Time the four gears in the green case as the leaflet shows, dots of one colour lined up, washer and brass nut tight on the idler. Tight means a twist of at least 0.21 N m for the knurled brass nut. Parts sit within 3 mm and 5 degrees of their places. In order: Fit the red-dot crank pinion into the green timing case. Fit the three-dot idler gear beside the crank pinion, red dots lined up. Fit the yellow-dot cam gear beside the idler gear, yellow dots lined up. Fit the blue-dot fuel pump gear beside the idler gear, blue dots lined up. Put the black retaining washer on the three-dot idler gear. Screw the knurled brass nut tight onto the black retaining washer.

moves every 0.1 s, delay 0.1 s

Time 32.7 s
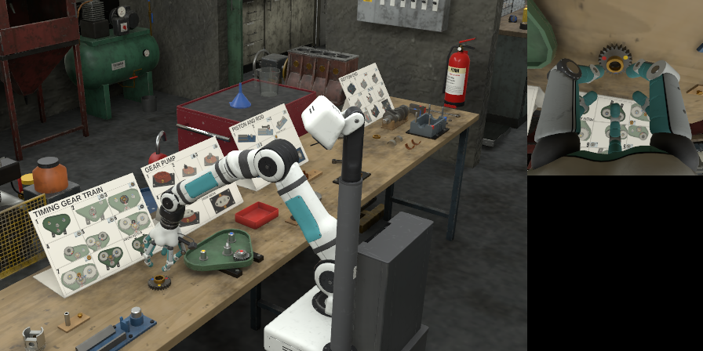C524 R415790722477596513404480480063t500460646i538488647m523532647r477532647l463488646e508680670

R494514504493500486500
R495516503494500489500
R496517503495500493500
R498515502497500496500
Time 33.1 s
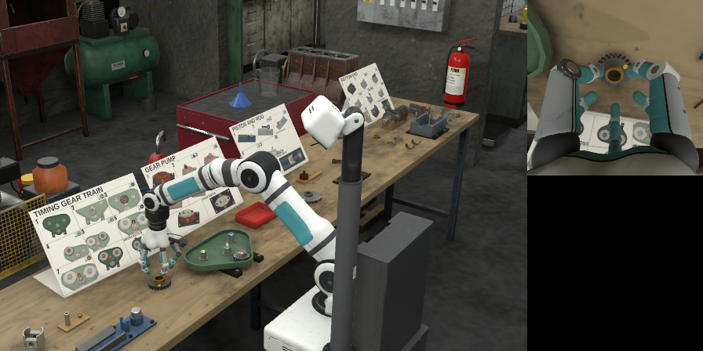C524 R413796723495600503402496482063t500460646i538488647m523532647r477532647l463488646e496691676

R500511501
R501506500
hold
hold
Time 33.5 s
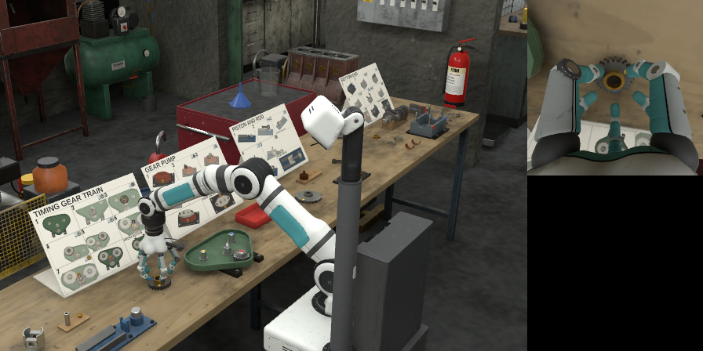C524 R412802724501600500402501482063t500460646i538488647m523532647r477532647l463488646e493696678

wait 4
R501498501
hold
hold
hold
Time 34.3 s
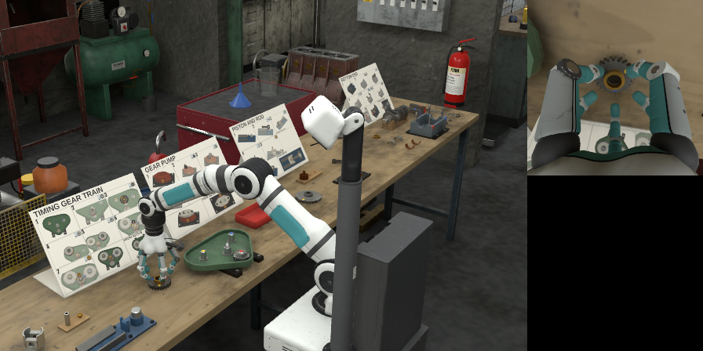C524 R412802724500600500402500482063t500460646i538488647m523532647r477532647l463488646e493696678

R502506500t500503500i497501500m498497500r502497500l503501500
R502513500t500506500i493502500m496494500r504494500l506502500
R502514500t500510500i490503500m494492500r506492500l509503500
R502509500t500511500i489504500m493491500r507491500l511504500
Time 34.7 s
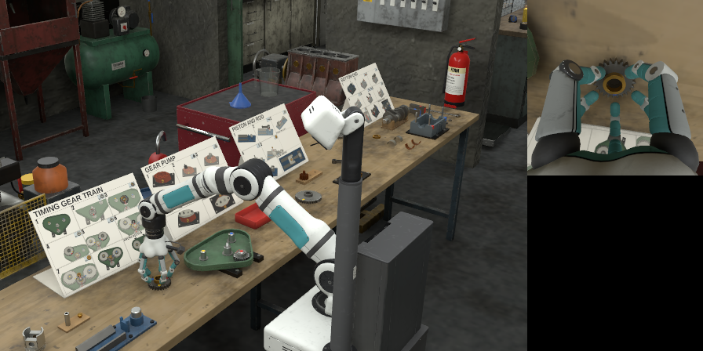C524 R412806724500600500402500482055t500464646i534489647m521528647r479529647l466489646e492697679

Rt500511500i488504500m493490500r507490500l511504500
R502500500t500511500i488504500m493490500r507490500l511504500
Rt500504499i494502498m497495498r503496498l505502498
Rt500512493i482505489m490486490r509487490l516505490
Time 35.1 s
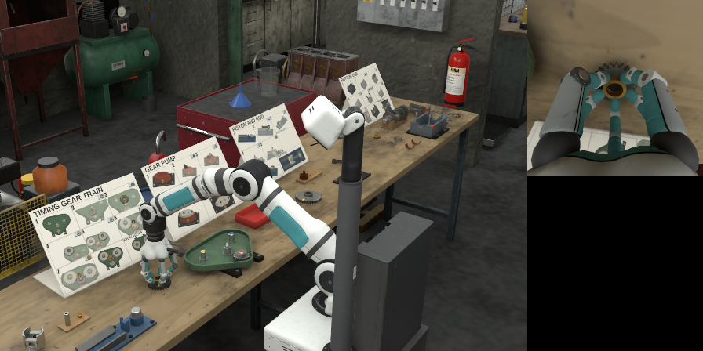C524 R413808724500600500402500482034t500474648i525493648m514520648r486520648l476493648e492698679

Rt500521486i471508478m483476479r516478480l527508480
R500498500t500523485i468509476m482474477r518476479l530509478
R501488500501500501500i469509478m483475479r517477481l529508480
R502478500501501502500t500522487i469508479r517478482l529508481
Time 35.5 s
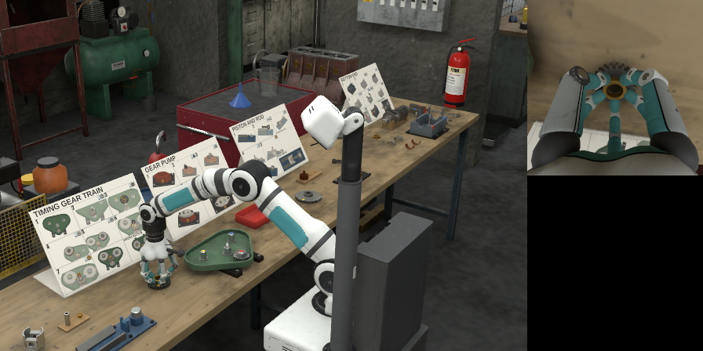C524 R413808724501600500402501482031t500475646i523493645m513519645r486518644l477493645e491698679

R504468501503504506500
R506463503504508509500m483475480
R509464504505511512500
R510471505505513513500
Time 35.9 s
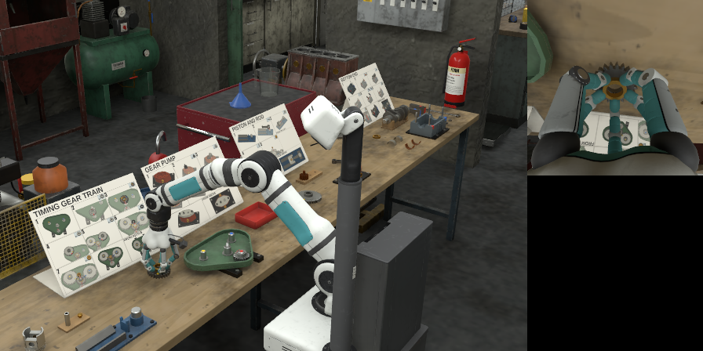C524 R414795725491599505401491490030t500475645i523493645m513519645r486518644l477493645e498690676

R513476507505513512500
R516478510505513512500
R519481512505513513500
R521485512505513514500
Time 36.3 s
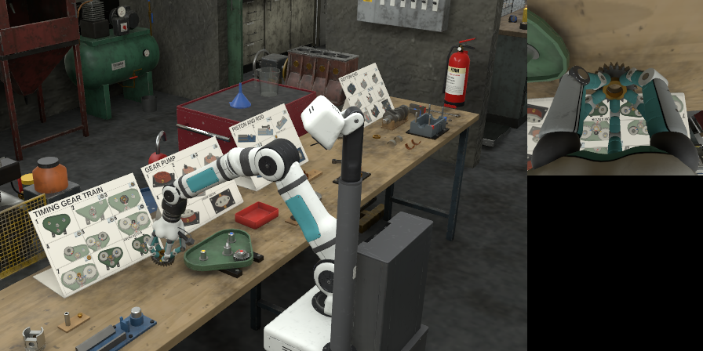C524 R418787728476596515403475505030t500475645i523493645m513518645r486518644l477493645e510679671

R523489513505512513500m484475481r518479483
R524492515504512513500
R525495516504513513500
R527497517503514512500
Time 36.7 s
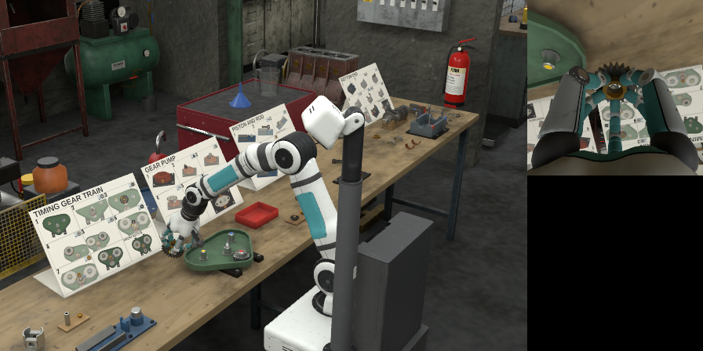C524 R428782735460587528414453522030t500475645i523493645m513518645r487518644l477493645e521672667

R529497519499515508500
R530497521495516504500
R528497520492515499500
R525498518490514495500
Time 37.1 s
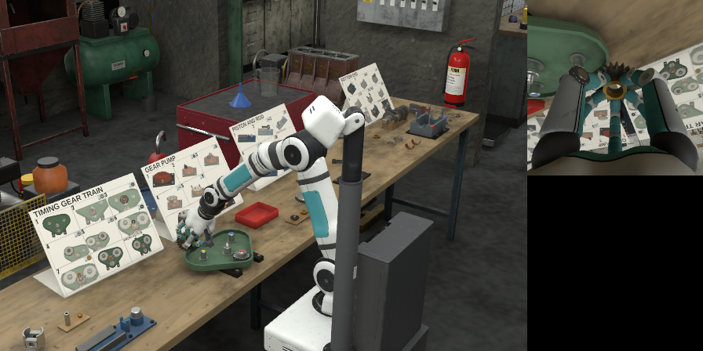C524 R439781743459584535427447542030t500475645i523493645m513518645r487518644l477493645e528669666

R523498517488513492500i468507479l529507481
R522498517488513492500
R522497517488513492500
R522497516488512492500
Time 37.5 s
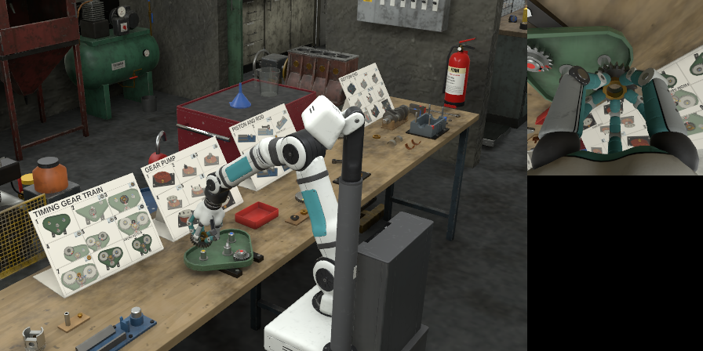C524 R449782750474593526432463564030t500475645i523493646m513518645r487518644l477493645e527671670

R522498516489512492500
R521499516489513492500
R521500516489513492500r517479484l529506481
R522501517489513492500
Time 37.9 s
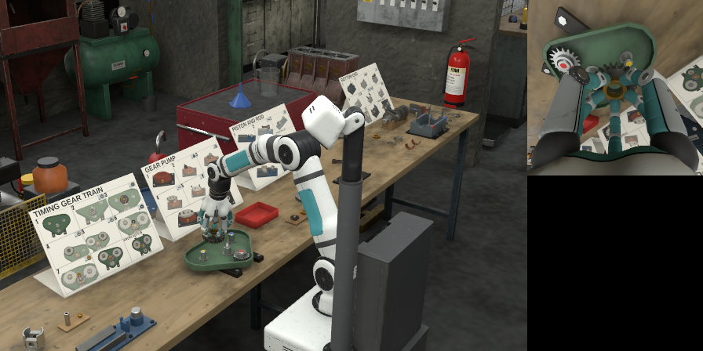C524 R459782757490599513443484580030t500475645i523493646m513518645r487518644l477493645e525674677

R522505516491511493500
R521508515493508495500
R515510510496504497500
R507510505
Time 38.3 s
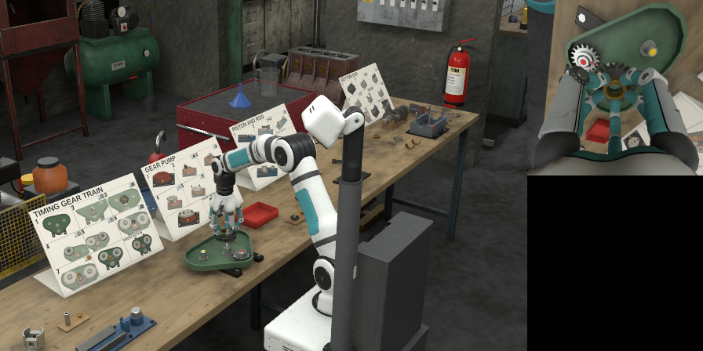C524 R468785763499600501454499589030t500475645i523493646m513518645r487518644l477493645e523680686

R503506501t500523486i468507478r516479484
R501500499500500500500
hold
hold
